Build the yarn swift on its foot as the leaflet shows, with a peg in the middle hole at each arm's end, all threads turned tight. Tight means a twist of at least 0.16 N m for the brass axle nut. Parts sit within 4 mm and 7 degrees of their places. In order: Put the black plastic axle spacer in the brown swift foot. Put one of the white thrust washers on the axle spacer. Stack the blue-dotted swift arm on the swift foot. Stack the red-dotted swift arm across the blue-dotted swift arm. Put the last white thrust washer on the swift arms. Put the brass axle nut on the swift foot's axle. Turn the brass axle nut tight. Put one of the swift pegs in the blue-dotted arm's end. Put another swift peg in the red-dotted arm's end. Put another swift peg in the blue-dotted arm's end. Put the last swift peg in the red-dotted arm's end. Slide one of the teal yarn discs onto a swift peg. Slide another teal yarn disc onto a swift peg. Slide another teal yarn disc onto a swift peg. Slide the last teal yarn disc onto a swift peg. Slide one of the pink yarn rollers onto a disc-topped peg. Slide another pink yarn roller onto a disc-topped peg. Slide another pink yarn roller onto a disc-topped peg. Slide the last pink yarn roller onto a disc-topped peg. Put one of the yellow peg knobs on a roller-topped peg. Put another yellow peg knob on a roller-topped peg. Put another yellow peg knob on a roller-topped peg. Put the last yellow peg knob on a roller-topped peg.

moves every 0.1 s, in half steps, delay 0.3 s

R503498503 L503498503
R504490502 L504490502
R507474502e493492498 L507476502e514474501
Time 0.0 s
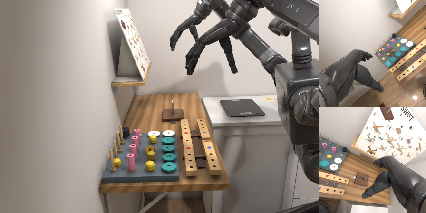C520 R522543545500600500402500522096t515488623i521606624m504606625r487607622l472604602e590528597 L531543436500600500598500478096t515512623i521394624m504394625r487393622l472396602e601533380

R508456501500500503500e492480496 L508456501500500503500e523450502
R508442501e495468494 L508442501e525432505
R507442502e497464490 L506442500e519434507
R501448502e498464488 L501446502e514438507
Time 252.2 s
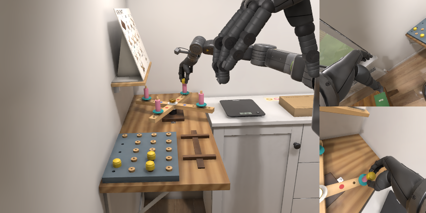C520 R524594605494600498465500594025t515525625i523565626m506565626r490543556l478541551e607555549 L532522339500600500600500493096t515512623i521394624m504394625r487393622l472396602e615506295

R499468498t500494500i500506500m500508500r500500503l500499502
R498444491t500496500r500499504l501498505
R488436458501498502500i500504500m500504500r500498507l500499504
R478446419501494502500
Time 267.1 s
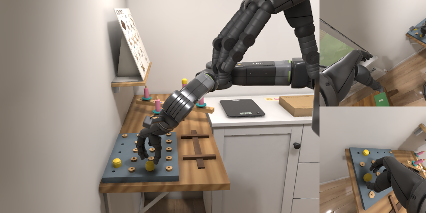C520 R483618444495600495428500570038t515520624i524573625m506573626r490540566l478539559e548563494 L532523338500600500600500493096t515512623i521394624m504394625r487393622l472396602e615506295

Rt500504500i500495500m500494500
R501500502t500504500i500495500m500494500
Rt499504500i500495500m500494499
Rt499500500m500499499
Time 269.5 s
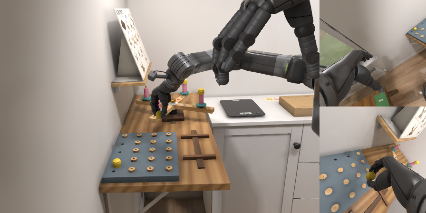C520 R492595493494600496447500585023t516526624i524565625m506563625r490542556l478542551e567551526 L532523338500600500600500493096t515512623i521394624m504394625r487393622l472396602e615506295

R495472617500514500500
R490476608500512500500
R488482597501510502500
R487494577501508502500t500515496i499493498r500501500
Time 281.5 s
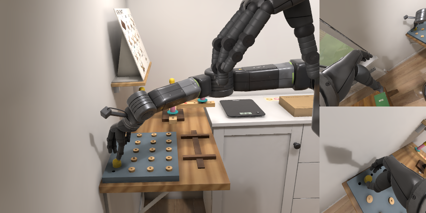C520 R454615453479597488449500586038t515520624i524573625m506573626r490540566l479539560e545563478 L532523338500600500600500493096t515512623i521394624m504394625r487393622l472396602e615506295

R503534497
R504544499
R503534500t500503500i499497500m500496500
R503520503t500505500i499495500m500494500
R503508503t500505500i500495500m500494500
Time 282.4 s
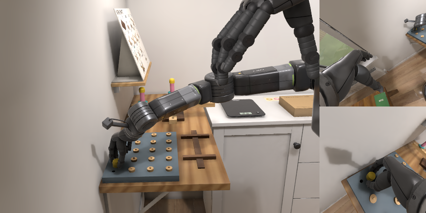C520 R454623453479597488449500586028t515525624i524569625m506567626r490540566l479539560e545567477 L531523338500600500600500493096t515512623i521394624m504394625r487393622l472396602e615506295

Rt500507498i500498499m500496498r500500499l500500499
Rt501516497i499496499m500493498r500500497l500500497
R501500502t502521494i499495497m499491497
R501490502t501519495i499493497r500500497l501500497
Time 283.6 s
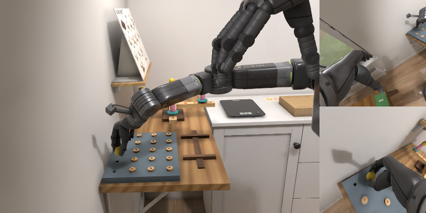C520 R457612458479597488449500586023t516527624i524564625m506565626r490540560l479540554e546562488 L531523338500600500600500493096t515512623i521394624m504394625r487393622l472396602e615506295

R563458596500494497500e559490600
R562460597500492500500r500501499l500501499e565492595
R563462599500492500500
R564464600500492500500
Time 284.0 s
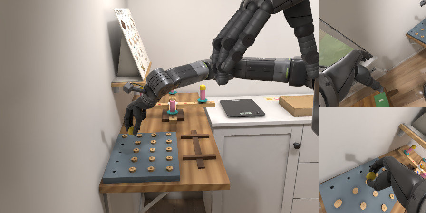C520 R470601478479597487445500583023t516527624i524564625m506565626r490541557l478541552e558556515 L532523338500600500600500493096t515512623i521394624m504394625r487393622l472396602e615506295

R564466597500494500500
R562466597500494500500
R562468597502494499500
R563470599500494497500
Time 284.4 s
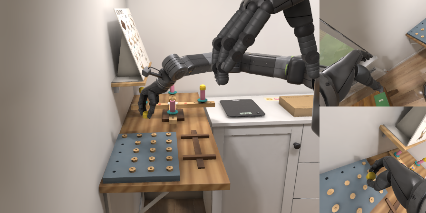C520 R481595495480597486441499581023t516527624i524564625m506565626r490542556l478542551e569555528 L532523338500600500600500493096t515512623i521394624m504394625r487393622l472396602e615506295

R563470599499494498500
R559474594500494500500
R554480585
R543492566
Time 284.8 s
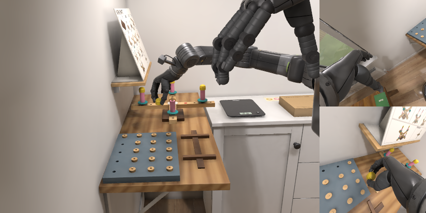C520 R494588517481597485438500578023t516527624i524564625m506565626r490542556l478542551e590554543 L532523338500600500600500493096t515512623i521394624m504394625r487393622l472396602e615506295

R530504545500498500500
R518510527
hold
hold
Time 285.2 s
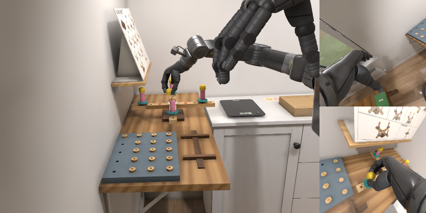C520 R503585531481597485436499577023t516527624i524564625m506565626r490542556l478542551e601554548 L532522339500600500600500493096t515512623i521394624m504394625r487393622l472396602e615506295

hold
hold
hold
R499498498
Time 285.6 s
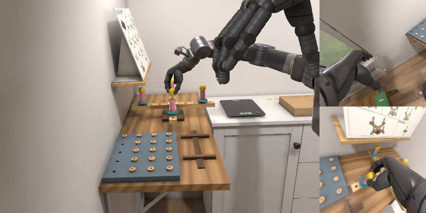C520 R506587535481597485435499576023t516527624i524564625m506565626r490542556l478542551e605555549 L532522339500600500600500493096t515512623i521394624m504394625r487393622l472396602e615506295

R497500497
hold
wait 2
R500504500
R500510500
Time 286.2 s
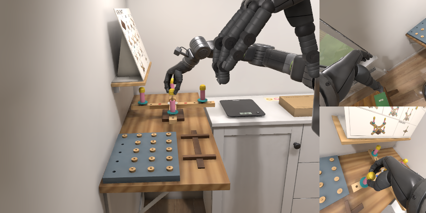C520 R505587534481597485435499576023t516527624i524564625m506565626r490542556l478542551e604555549 L532522339500600500600500493096t515512623i521394624m504394625r487393622l472396602e615506295

R501520502
R500524500
R500528500
R499524498
R500514500
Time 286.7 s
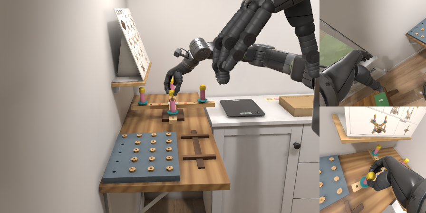C520 R505590535481597485435499576023t516527624i524564625m506565626r490542556l478542551e605556549 L532522339500600500600500493096t515512623i521394624m504394625r487393622l472396602e615506295

hold
R500498500
hold
hold
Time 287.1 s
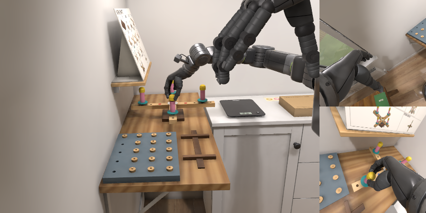C520 R505594535481597485435499576023t516527624i524564625m506565626r490542556l478542551e605557549 L532522339500600500600500493096t515512623i521394624m504394625r487393622l472396602e615506295

Rt500509498i499496499m500495498
R499496498t500499500i500499500m500499500
Ri500501500m500501500
R499494498t500499500i500502500m500502500
Rt500499500i500503500m500503500
R502490499t500501500i500500499m500500499
R502470499t500495500i500505500m500506500r500500501l500500501
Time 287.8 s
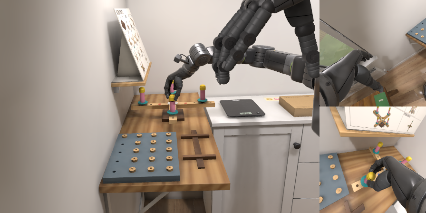C520 R505593535481597485435499576026t516525624i524565625m506566626r490542556l478542551e605557549 L532522339500600500600500493096t515512623i521394624m504394625r487393622l472396602e615506295

R503442500t500490500i500511501m500511500r500499504l501498503
R516416500t500485500i500517501m500516500l501497504
R531400497t500483500i500518501m500517500r500499507l500499503
R547404497t500482500i500518500m500517500l500499502e521478506
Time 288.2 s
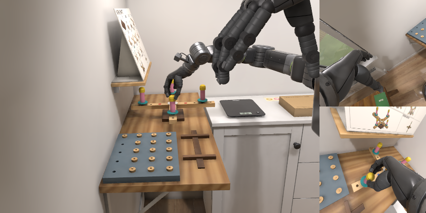C520 R505590535481597485435499576032t515523624i524569625m506570625r490542557l478542551e605556549 L532522339500600500600500493096t515512623i521394624m504394625r487393622l472396602e615506295

R553418497t500481500i500518500m500518500r500500504l500500502e526482506
R547438500t500483498i499513499m500517499r500500502e524488503
R533460498i499509499r500500502l500500502e517492501
R516480500i500505499m500506500
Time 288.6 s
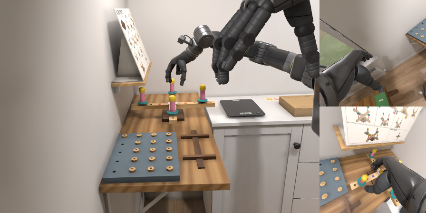C520 R512572534481597485435499576075t515502625i524592626m506592626r490540564l478540555e608552549 L532522338500600500600500493096t515512623i521394624m504394625r487393622l472396602e615506295

Ri500504499m500502500l500500502
hold
R499498498
Rl501500501
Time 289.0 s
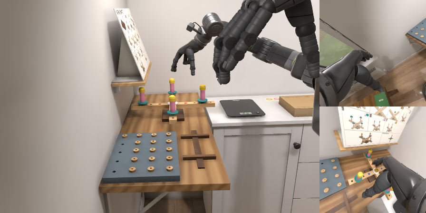C520 R518565534481597485435499576096t515489623i524604625m506606625r490540566l478540557e610551550 L532522339500600500600500493096t515512623i521394624m504394625r487393622l472396602e615506295

hold
hold
hold
hold
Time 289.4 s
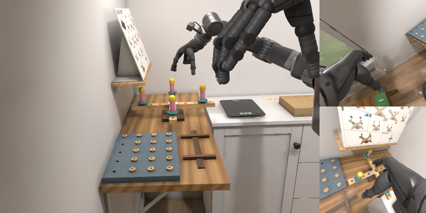C520 R518565534481597485435499576096t515488623i524606624m506606625r490540566l479540559e610551550 L532522339500600500600500493096t515512623i521394624m504394625r487393622l472396602e615506295

hold
hold
hold
hold
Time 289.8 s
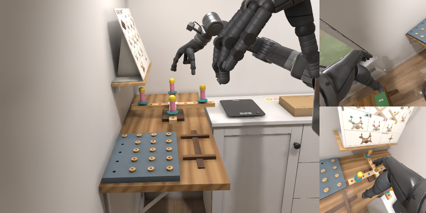C520 R518565534481597485435499576096t515488623i524606624m506606625r490540566l479540559e610551550 L532522339500600500600500493096t515512623i521394624m504394625r487393622l472396602e615506295

done
